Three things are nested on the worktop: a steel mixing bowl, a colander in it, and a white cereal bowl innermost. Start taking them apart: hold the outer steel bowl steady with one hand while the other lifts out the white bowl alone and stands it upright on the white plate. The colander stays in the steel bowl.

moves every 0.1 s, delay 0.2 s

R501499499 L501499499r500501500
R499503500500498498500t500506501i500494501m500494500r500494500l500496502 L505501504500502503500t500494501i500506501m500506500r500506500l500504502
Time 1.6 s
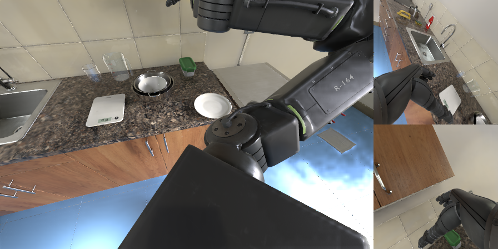C551 R495513374430525567559467574080t513490603i518589604m503590605r489590602l476588586e584523313 L382548278534529590590461479081t513510603i518411604m503411605r489410602l476412586e394569171

R496509501500495494500t500511501i500489501m500488500r500488500l500491504 L511503513501504508500t500489501i500511501m500512500r500512500l500509504
R493516503500491489500t500511501i500488501m500488500r500488500 L518506523502507513500t500489501i500512501m500512500r500512500
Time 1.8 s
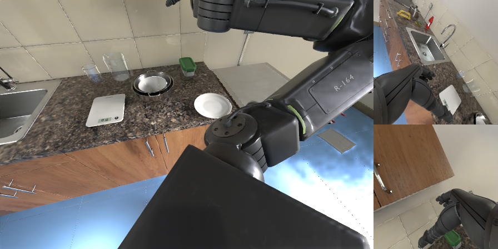C551 R494514374429526566558467575080t513493604i518585605m503587605r490587602l476586587e584523313 L382548279534529589590463478081t513507604i518415605m503413605r489414602l476414587e394569171

R490520504500488486500t500512500i500489500m500488500r500489500 L524509531502509517500t500488500i500511500m500512500r500512500
R489523505500486484500t500512500i500489500m500488500r500488500l501493503 L528510535502510520500t500488500i500511500m500512500r500512500l501507503
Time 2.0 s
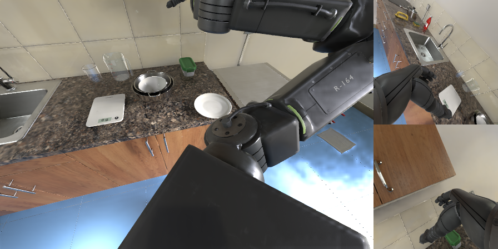C551 R493517375428530562551463578065t513500605i518577606m503578605r490578602l476580589e585524313 L385549283535531588592470474065t513500605i518423606m503422605r489422602l476420589e394570174

R488524505501485483500t500512500i500489500m500488500r500488500l501489502 L529511537502511521500t500488500i500511500m500512500r500512500l501511502
R488525504501485483500t500513500i500489500m500488500r500488500l500484502 L530510537503511521500t500488500i500511500m500512500r500512500l500516502
